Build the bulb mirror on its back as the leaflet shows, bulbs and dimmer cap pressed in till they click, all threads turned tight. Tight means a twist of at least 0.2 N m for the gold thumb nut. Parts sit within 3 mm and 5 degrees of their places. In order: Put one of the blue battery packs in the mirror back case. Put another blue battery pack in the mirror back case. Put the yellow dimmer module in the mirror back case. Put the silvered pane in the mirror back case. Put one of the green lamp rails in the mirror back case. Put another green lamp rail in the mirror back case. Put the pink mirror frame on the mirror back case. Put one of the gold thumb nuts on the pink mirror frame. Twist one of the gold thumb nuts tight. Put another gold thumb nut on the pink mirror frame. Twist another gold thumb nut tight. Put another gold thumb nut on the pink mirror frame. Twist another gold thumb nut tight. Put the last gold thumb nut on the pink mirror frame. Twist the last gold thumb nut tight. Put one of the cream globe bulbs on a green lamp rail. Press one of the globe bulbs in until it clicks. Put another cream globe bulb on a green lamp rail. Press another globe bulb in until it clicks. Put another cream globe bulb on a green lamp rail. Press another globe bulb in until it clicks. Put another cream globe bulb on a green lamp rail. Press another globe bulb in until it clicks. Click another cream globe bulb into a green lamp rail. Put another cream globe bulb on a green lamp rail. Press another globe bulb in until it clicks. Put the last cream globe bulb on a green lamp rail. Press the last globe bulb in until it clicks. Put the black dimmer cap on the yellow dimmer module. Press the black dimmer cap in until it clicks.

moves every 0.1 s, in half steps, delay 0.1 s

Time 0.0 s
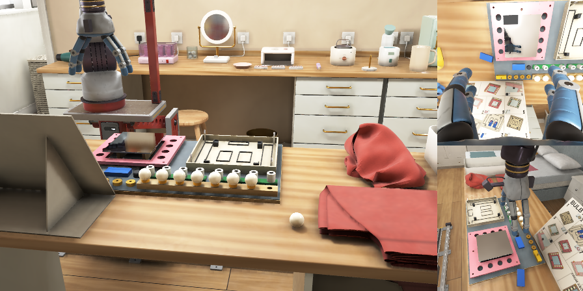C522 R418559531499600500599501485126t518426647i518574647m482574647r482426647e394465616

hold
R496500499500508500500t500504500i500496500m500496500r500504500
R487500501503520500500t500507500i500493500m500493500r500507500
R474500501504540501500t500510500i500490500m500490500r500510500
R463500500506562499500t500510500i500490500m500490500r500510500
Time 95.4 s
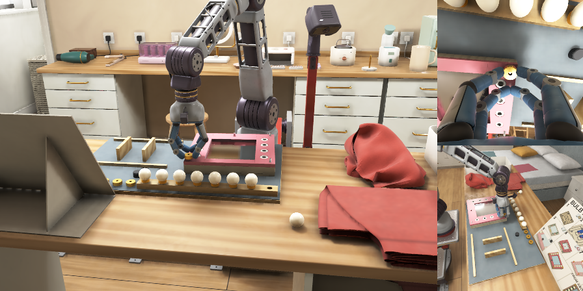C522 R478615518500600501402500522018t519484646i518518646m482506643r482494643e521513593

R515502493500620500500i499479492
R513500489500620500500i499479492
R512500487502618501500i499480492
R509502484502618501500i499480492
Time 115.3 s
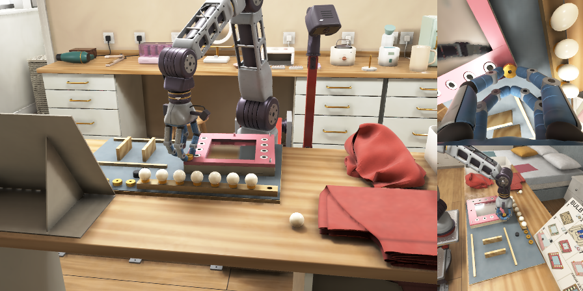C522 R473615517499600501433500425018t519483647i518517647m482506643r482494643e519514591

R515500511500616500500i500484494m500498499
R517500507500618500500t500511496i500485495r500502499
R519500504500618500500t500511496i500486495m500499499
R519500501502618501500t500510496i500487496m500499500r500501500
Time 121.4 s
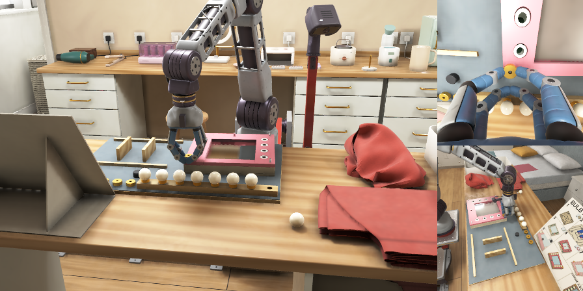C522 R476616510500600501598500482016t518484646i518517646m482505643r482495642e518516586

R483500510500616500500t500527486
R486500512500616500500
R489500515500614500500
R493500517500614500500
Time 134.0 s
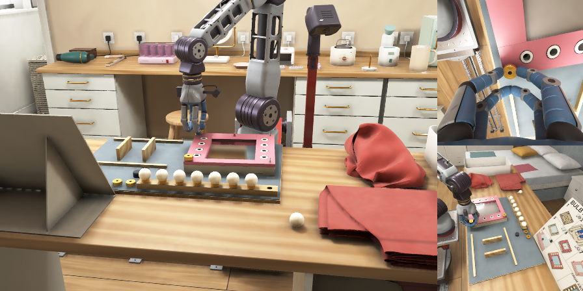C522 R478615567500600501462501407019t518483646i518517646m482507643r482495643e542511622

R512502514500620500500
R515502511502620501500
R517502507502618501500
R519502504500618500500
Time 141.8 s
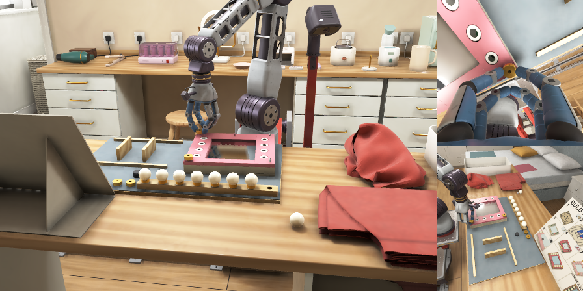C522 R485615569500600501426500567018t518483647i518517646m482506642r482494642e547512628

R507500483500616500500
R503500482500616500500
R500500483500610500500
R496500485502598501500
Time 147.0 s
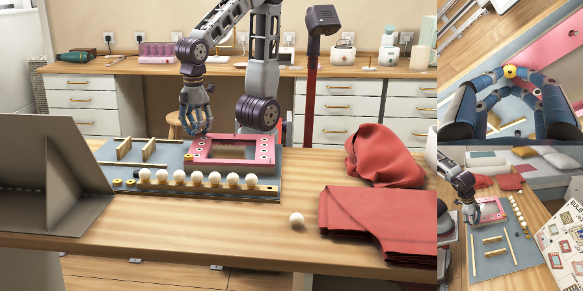C522 R479615562500600501568500427018t518483646i518517646m482507642r482495642e540511621

R494500518500616500500
R499500519499616502500
R502498518500618503500
R506498516502618501500
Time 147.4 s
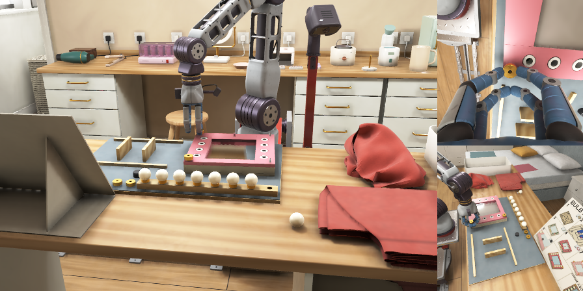C522 R478615566500600501489501401018t518483646i518518646m482507643r482495642e541511622

R508500516500616500500
R512500514500616500500
R516500512500618500500
R517500507500618500500
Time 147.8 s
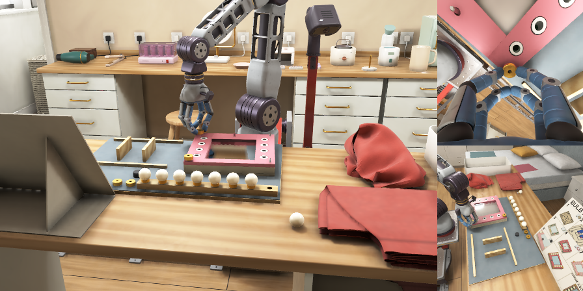C522 R480615569500600501417501445018t518483647i518517646m482507643r482495642e544511624

R518500503500616500500
R518500498500616500500
R519500494500618500500
R517500490500618500500
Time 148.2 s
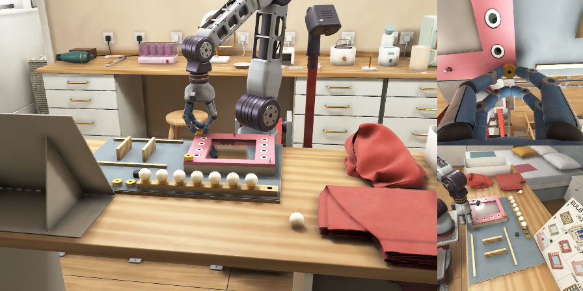C522 R483615570500600501404500528018t518483647i518517646m482507643r482495642e547512627

R514500488500616500500
R511500485500616500500
R507500483500618500500
R504500481500616500500
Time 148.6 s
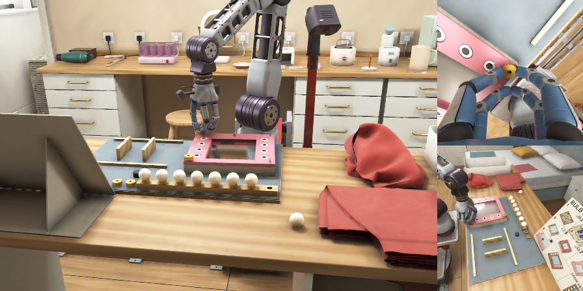C522 R487615566500600501469499595018t518483647i518517646m482507643r482495642e546512628

R500500483500610500500
R496500485500598500500
R497500490500562500500
hold
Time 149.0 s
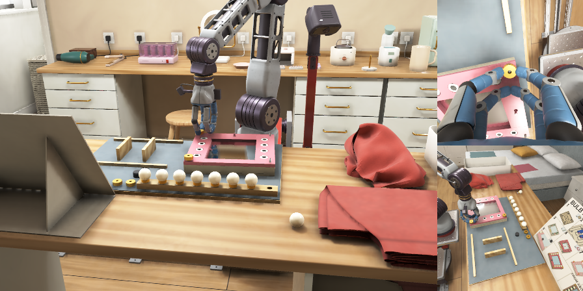C522 R487615563500600501537499593018t518483647i518517646m482507643r482495642e544511627

R500500500500504500500
hold
R500500500
Rt500511496i500485495m500494498r500505498
R500500500500494500500t500504498i500495498m500498499r500502499
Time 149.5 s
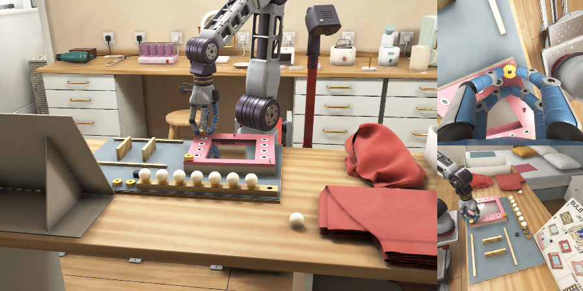C522 R486615563500600501547499588018t518483647i518517646m482507643r482495642e543511626

R500500503500482500500t500499500i500501500m500501500r500499500
R503500510500444500500
R504500515500406500500t500499500m500501500r500499500
R502500518500386500500t500499500i500501500m500501500
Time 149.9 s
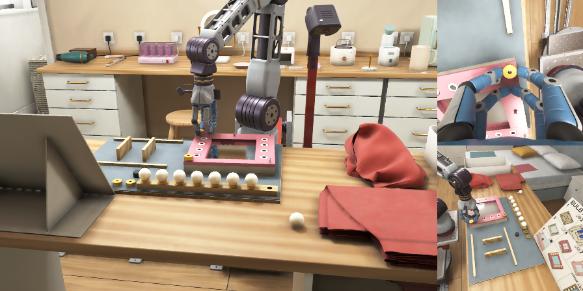C522 R487615564500600501519499598022t518481647i518519647m482508643r482493642e544512627

R496500519500382500500t500497500i500503500m500503500r500497500
R492500519501382498500t500496500i500504500m500504500r500496500
R488500516501382498500t500497500i500503500m500505501r500495501
R486500512500382500500t500499500i500501500m500508502r500491503
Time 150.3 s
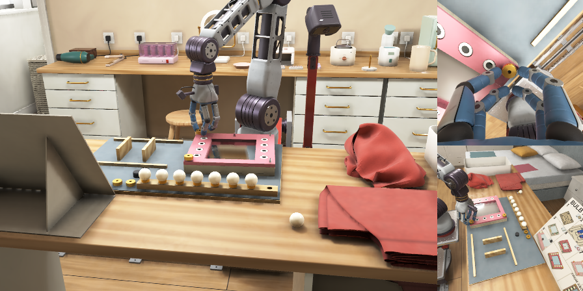C522 R485615568500600501429499571029t518477647i518522647m482512643r482490643e547512628

R484500508500384500500t500501500m500508503r500491503
R481500506500384500500m500507503r500492503
R482500502500382500500m500505502r500494502
R482500497500382500500
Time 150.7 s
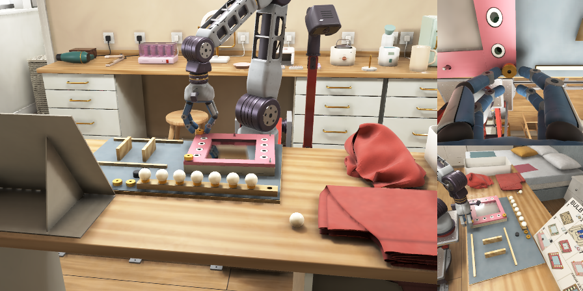C522 R482615570500600501400500503028t518478647i518522647m482519646r482481646e546512627

R480500493500382500500m500502500
R483500490500382500500
R488500486501382498500r500499500
R490500483500382500500
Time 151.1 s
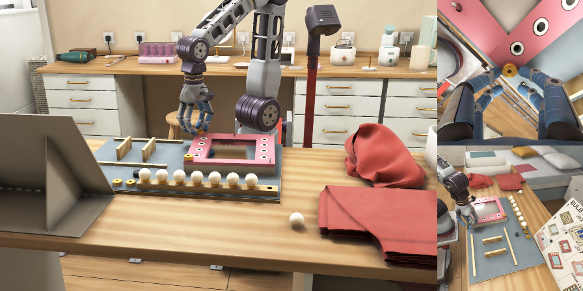C522 R479615568500600501434501425028t518478647i518522647m482522647r482479647e544511624

R493500483500382500500
R498500482500384500500
R502500480500384500500
R506500482500382500500
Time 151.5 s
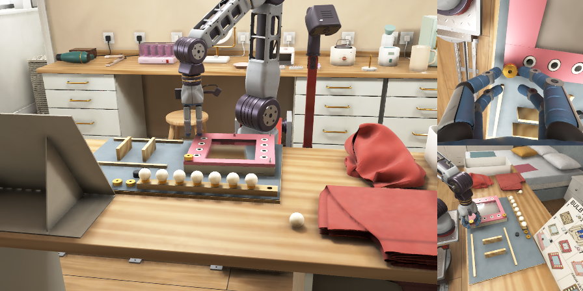C522 R478615564500600501515501401028t518478647i518522647m482522646r482478647e541511621

R509500484501382498500
R513500485501382498500
R515500489498384499500
R517500493498384499500
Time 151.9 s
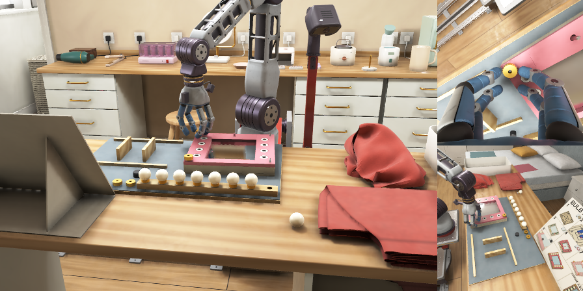C522 R480615561500600501591501458028t518478647i518522647m482522646r482478647e540511621

R520500497500384500500
R519500501500388500500
R516500504500402500500
R509500504500440500500
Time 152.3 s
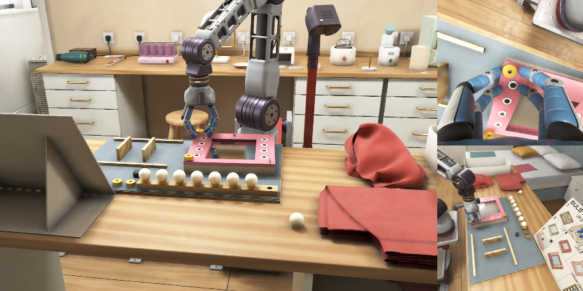C522 R484615560500600501596500529028t518478647i518522647m482522646r482478647e541511623

R503500502501478498500
R500500500
hold
Rt500502500i500498500m500499500r500502500
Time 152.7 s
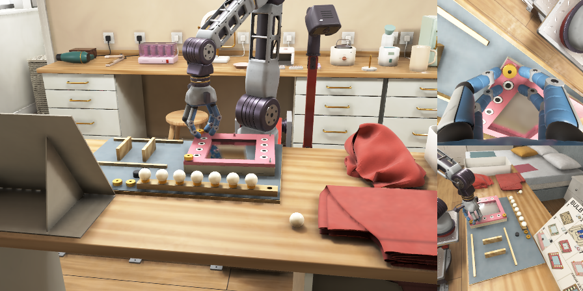C522 R484615561500600501589499546028t518478647i518522647m482522646r482478647e541511624

Rt500506500i500494500m500495500r500505500
R498500499500504500500
R498500499500508500500t500506500i500494500m500495500r500505500
R497502500500520500500t500502499i500498499m500499499r500501499
R491502499499558502500t500506497i500490496m500493497r500508497
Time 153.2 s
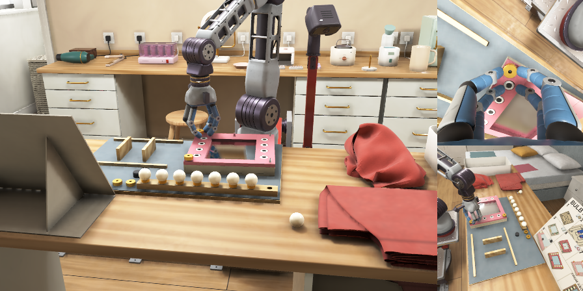C522 R484615561500600501592499539020t518482647i518518647m482517646r482483646e541511623

R485500497499596502500t500512495i500483493m500486494r500514494
R481500499500612500500t500515494i500479491m500483493r500517493
R480500503500616500500i500480492
R483500507500618500500t500515494i500479492m500492497r500508497
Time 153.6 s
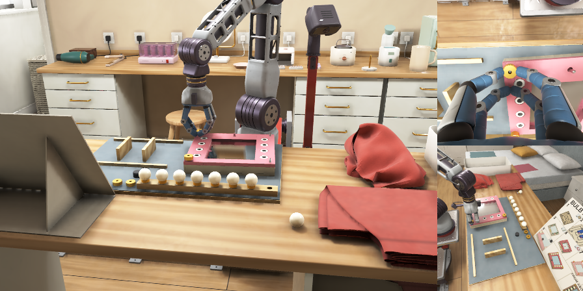C522 R480615561500600501593500463018t518483646i518517646m482506642r482494642e540511621

R485500511500618500500
R486500512502616501500
R488500516502616501500
R494498518499618502500
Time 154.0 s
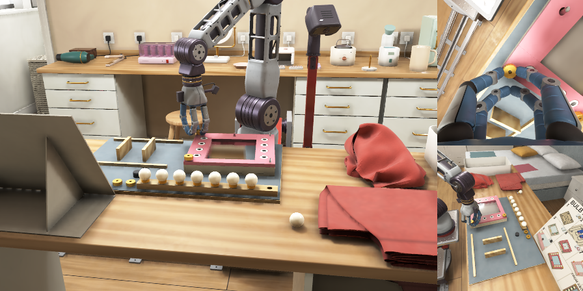C522 R478615564501600501532501405018t518484646i518517647m482506642r482494642e540511621

R499500519499618502500t500513495i500481492m500494497r500506497
R502500518502616501500m500495498r500505498
R504498518502616501500i500482493
R510500517500618500500t500513495
